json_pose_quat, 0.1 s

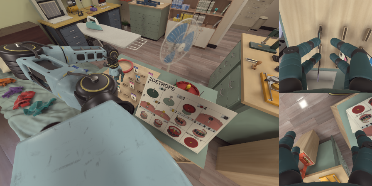R 417 -215 356, 0 0 -100, 0 100 0, 112, tips 19 -66 131, 19 66 131, -19 66 131, -19 -66 131. L 200 545 127, 0 0 -100, 87 49 1, 18, tips 18 17 131, 19 -17 131, -19 -17 131, -19 17 131. Base. Head 59 54. Camera 89 63 624, 31 50 -81, 85 -52 0
{"right": {"position": [0.417, -0.215, 0.356], "rotation": [0.001, 0.000, -1.000, 0.001], "gripper": 0.112, "thumb": [0.019, -0.066, 0.131], "index": [0.019, 0.066, 0.131], "middle": [-0.019, 0.066, 0.131], "ring": [-0.019, -0.066, 0.131]}, "left": {"position": [0.200, 0.545, 0.127], "rotation": [0.001, 0.504, 0.864, 0.002], "gripper": 0.018, "thumb": [0.018, 0.017, 0.131], "index": [0.019, -0.017, 0.131], "middle": [-0.019, -0.017, 0.131], "ring": [-0.019, 0.017, 0.131]}, "base": [0.000, 0.000, 0.000], "head": [1.023, 0.942]}

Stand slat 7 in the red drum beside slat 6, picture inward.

{"right": {"position": [0.418, -0.215, 0.356], "rotation": [0.001, 0.000, -1.000, 0.000]}, "left": {"position": [0.183, 0.543, 0.125], "rotation": [0.001, 0.532, 0.847, -0.003], "thumb": [0.018, 0.018, 0.131]}, "head": [1.021, 0.941]}
